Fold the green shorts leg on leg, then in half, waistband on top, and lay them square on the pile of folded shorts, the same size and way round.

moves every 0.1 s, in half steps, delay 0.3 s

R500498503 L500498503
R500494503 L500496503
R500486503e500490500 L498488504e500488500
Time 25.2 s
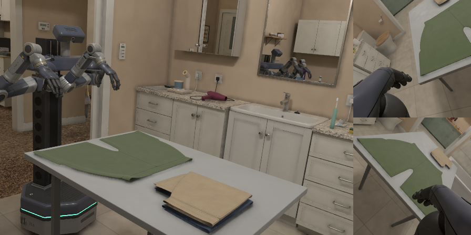C513 R351577662500600500591500459096t515488623i521606624m504606625r487607622l472604602e276583669 L407572726500600500409500541096t515512623i521394624m504394625r487393622l472396602e337578756

R498474504e498478501 L498474504e498476501
R498464504e498468501 L498464504e498464501
R497454502e500458500 L498456501e500458500
R498446501e503450498 L498446501e504450499
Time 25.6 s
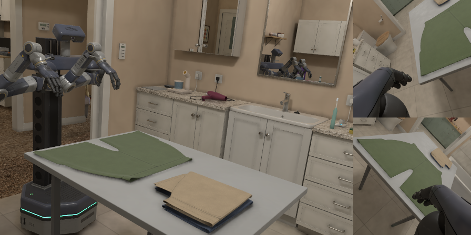C513 R351575662500600500591500459096t515488623i521606624m504606625r487607622l472604602e276582669 L407570726500600500409500541096t515512623i521394624m504394625r487393622l472396602e338577756

R500448503e502452499 L500446503e504450499
R500452503e500454500 L500452503e502454499
R500458503e500460500 L500460503e500460500
R500460503e500462500 L498460504e500462500
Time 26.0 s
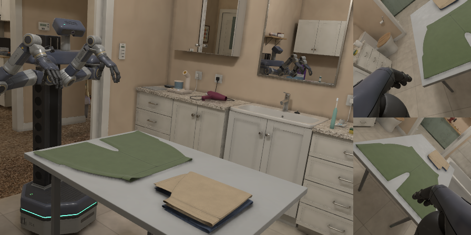C513 R351564662500600500591500459096t515488623i521606624m504606625r487607622l472604602e276572669 L407559726500600500409500541096t515512623i521394624m504394625r487393622l472396602e338568756

R498462504e500464500 L498462504e498462501
R498462504e500466500 L500462503e500464500
R500462503e500466500 L500464503e500466500
R500462503e500464500 L500462503e500464500
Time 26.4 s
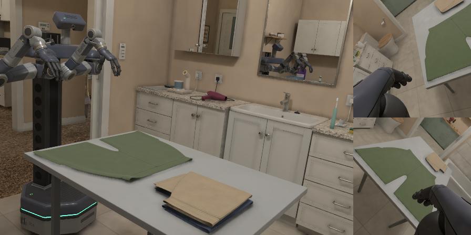C513 R351555662500600500591500459096t515488623i521606624m504606625r487607622l472604602e276563669 L407550726500600500409500541096t515512623i521394624m504394625r487393622l472396602e338558756

R498466504e500470500 L498466504e500468500
R498468504e500472500 L498468504e500470500
R500468503e500472500 L500470503e500470500
R500466503e500470500 L500468503e500468500
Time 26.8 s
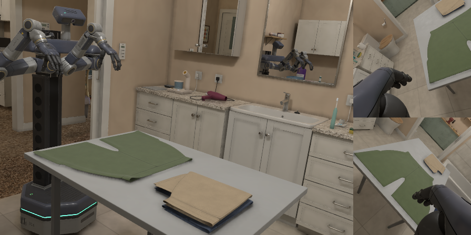C513 R351547662500600500591500459096t515488623i521606624m504606625r487607622l472604602e276554669 L407542726500600500409500541096t515512623i521394624m504394625r487393622l472396602e338550756

R500464503e498468501 L500464503e500466500
R498460504e498464501 L498460504e500462500
R498462504e498464501 L498462504e498462501
R498470504e497472502 L497470502e497470502
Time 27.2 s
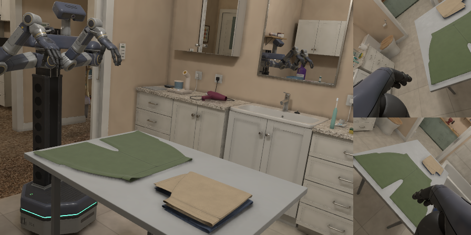C513 R351540662500600500591500459096t515488623i521606624m504606625r487607622l472604602e276548669 L407535726500600500409500541096t515512623i521394624m504394625r487393622l472396602e338543756

R498482501e498484504 L498482501e497482500
L500494503
R500498503
hold
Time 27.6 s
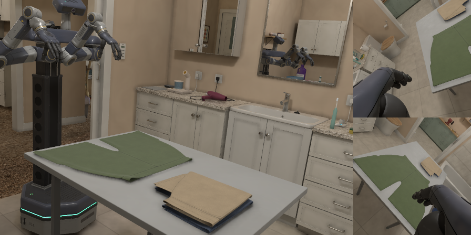C513 R351533662500600500591500459096t515488623i521606624m504606625r487607622l472604602e276540669 L407528726500600500409500541096t515512623i521394624m504394625r487393622l472396602e338535756

hold
hold
B501500499
B505501493
B511501484
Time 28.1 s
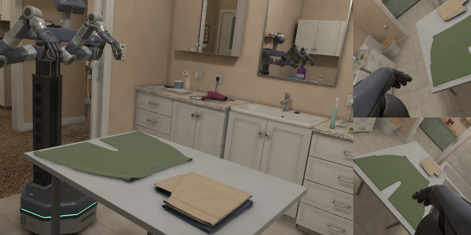C513 R351533662500600500591500459096t515488623i521606624m504606625r487607622l472604602e276539669 L407528726500600500409500541096t515512623i521394624m504394625r487393622l472396602e338535756

B518502475
B524503467
B530504458
B536503450
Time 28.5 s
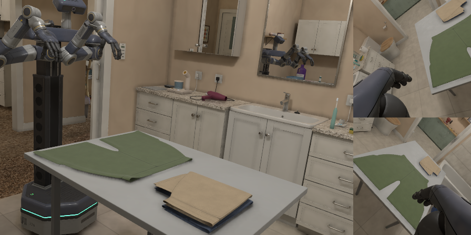C513 R350533661500600500591500458096t515488623i521606624m504606625r487607622l472604602e275539670 L407528725500600500409500542096t515512623i521394624m504394625r487393622l472396602e339535755

B541503443
B545504437
B549504432
B552504428
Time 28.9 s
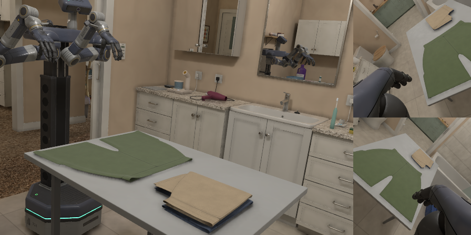C513 R346533654500600500584500446096t515488623i521606624m504606625r487607622l472604602e273539672 L411528709500600500416500554096t515512623i521394624m504394625r487393622l472396602e347535748

B555504424
B557504421
B558504420
B558504420
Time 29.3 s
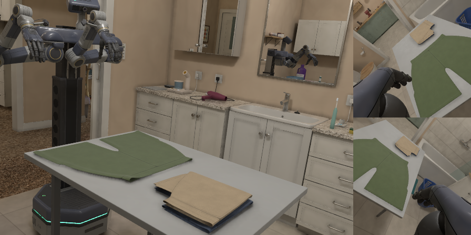C513 R338533643500600500572500430096t515488623i521606624m504606625r487607622l472604602e270539676 L413528684500600500428500570096t515512623i521394624m504394625r487393622l472396602e358535736

B557504420
B556504421
B554504425
B551503429
